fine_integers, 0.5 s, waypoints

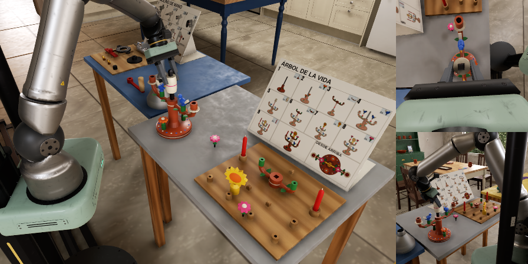R 392 328 1018, 25 -40 -88, -85 -53 0, 37. Base. Camera 372 -649 1514, 9 79 -60, 99 -12 -1
39157,32750,101769,24881,-13725,6235,3700,0,0,0

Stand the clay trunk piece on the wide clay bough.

39157,32750,98569,24853,-13777,6202,3195,-6,3,4
